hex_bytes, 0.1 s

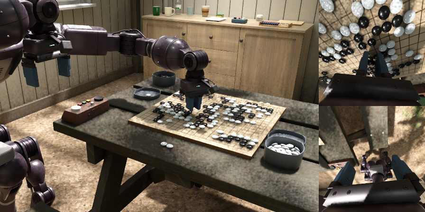R -292 257 820, 0 100 0, -54 0 -84, 94. L 130 459 1110, -1 100 -1, -91 -1 -41, 20. Camera 512, 0 38 92, 100 -1 0

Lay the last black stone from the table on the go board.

80080080080080080000074378683B800800800D33
